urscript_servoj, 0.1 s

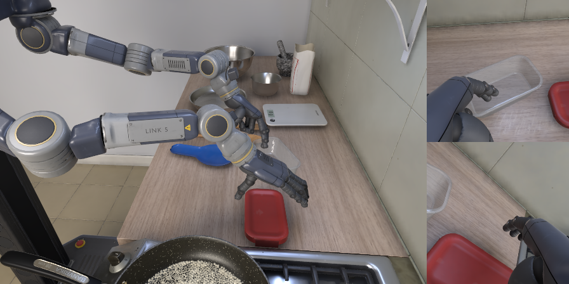R joints 8 77 -70 27 49 -50 23, 775 -159 959, 6 -6 -100, 100 1 5, 96, tips 15 -25 116, 21 119 116, 4 119 118, -13 120 114, -28 115 94. L joints 9 72 -60 41 57 -60 54, 718 36 982, -8 -52 -85, -93 -26 25, 96, tips 15 12 123, 23 -106 124, 6 -106 125, -10 -40 66, -21 -39 60. Torso joints 627. Camera 707 -651 1441, -10 83 -55, 99 10 -3
servoj([0.1419, 1.3363, -1.2232, 0.4741, 0.8502, -0.8659, 0.3974]) # right
rq_move(0) # right
set_thumb([0.015, -0.025, 0.116]) # right
set_index([0.021, 0.119, 0.116]) # right
set_middle([0.004, 0.119, 0.118]) # right
set_ring([-0.013, 0.120, 0.114]) # right
set_little([-0.028, 0.115, 0.094]) # right
servoj([0.1538, 1.2602, -1.0425, 0.7098, 0.9913, -1.0522, 0.9405]) # left
rq_move(0) # left
set_thumb([0.015, 0.012, 0.123]) # left
set_index([0.023, -0.106, 0.124]) # left
set_middle([0.006, -0.106, 0.125]) # left
set_ring([-0.010, -0.040, 0.066]) # left
set_little([-0.021, -0.039, 0.060]) # left
set_torso([0.627])

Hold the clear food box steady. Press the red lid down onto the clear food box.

servoj([0.1420, 1.3368, -1.2234, 0.4751, 0.8497, -0.8668, 0.3983]) # right
set_index([0.021, 0.118, 0.116]) # right
set_middle([0.004, 0.120, 0.117]) # right
set_little([-0.028, 0.116, 0.093]) # right
servoj([0.2355, 1.2209, -1.0019, 0.7757, 0.9964, -0.9695, 0.9173]) # left
set_ring([-0.010, -0.041, 0.066]) # left
set_little([-0.021, -0.040, 0.061]) # left
